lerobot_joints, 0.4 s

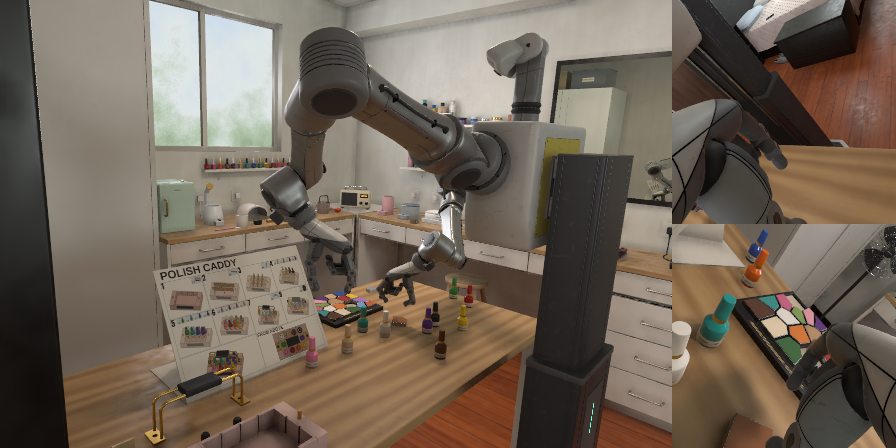R joints 67 33 -123 125 -3 -74 117, 411 -18 64, 3 1 -100, 91 42 4, 31, tips 14 18 122, 16 83 123, 7 47 80, -11 43 71. L joints 49 113 -73 138 128 -72 -116, 248 434 263, -2 -2 -100, 76 65 -2, 33, tips 13 -17 134, 17 -85 136, 7 -47 80, -11 -43 71. Torso joints 849. Base. Camera -408 1081 579, 70 -69 -19, -70 -71 3
{"right_j1.pos": 66.5, "right_j2.pos": 33.1, "right_j3.pos": -123.1, "right_j4.pos": 124.8, "right_j5.pos": -3.1, "right_j6.pos": -73.9, "right_j7.pos": 117.2, "right_grip.pos": 29, "right_thumb_x.pos": 14.4, "right_thumb_y.pos": 18.4, "right_thumb_z.pos": 122.0, "right_index_x.pos": 16.4, "right_index_y.pos": 83.0, "right_index_z.pos": 123.2, "right_middle_x.pos": 7.0, "right_middle_y.pos": 47.2, "right_middle_z.pos": 80.5, "right_ring_x.pos": -10.8, "right_ring_y.pos": 43.1, "right_ring_z.pos": 71.4, "left_j1.pos": 48.8, "left_j2.pos": 113.0, "left_j3.pos": -72.7, "left_j4.pos": 138.1, "left_j5.pos": 128.2, "left_j6.pos": -72.0, "left_j7.pos": -116.4, "left_grip.pos": 32, "left_thumb_x.pos": 13.0, "left_thumb_y.pos": -16.9, "left_thumb_z.pos": 134.3, "left_index_x.pos": 16.8, "left_index_y.pos": -85.3, "left_index_z.pos": 136.1, "left_middle_x.pos": 7.0, "left_middle_y.pos": -47.3, "left_middle_z.pos": 80.4, "left_ring_x.pos": -10.7, "left_ring_y.pos": -43.0, "left_ring_z.pos": 70.9, "t1.pos": 848.6, "forward.pos": 0.0, "left.pos": 0.0, "turn_left.pos": 0.0}

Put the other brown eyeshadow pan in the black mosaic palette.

{"right_j1.pos": 65.0, "right_j2.pos": 33.5, "right_j3.pos": -125.0, "right_j4.pos": 124.7, "right_j5.pos": -6.2, "right_j6.pos": -72.8, "right_j7.pos": 116.5, "right_grip.pos": 30, "right_thumb_x.pos": 14.1, "right_thumb_y.pos": 17.8, "right_thumb_z.pos": 121.7, "right_index_x.pos": 16.1, "right_index_y.pos": 83.1, "right_index_z.pos": 123.4, "right_middle_x.pos": 7.0, "right_middle_y.pos": 47.2, "right_middle_z.pos": 80.6, "right_ring_x.pos": -10.8, "right_ring_y.pos": 43.0, "right_ring_z.pos": 71.5, "left_j1.pos": 48.7, "left_j2.pos": 113.0, "left_j3.pos": -72.7, "left_j4.pos": 138.1, "left_j5.pos": 128.2, "left_j6.pos": -71.9, "left_j7.pos": -116.5, "left_grip.pos": 32, "left_thumb_x.pos": 13.2, "left_thumb_y.pos": -16.9, "left_thumb_z.pos": 134.3, "left_index_x.pos": 16.9, "left_index_y.pos": -85.4, "left_index_z.pos": 136.1, "left_middle_x.pos": 7.0, "left_middle_y.pos": -47.4, "left_middle_z.pos": 80.5, "left_ring_x.pos": -10.7, "left_ring_y.pos": -43.2, "left_ring_z.pos": 70.6, "t1.pos": 848.9, "forward.pos": 0.0, "left.pos": 0.0, "turn_left.pos": 0.0}
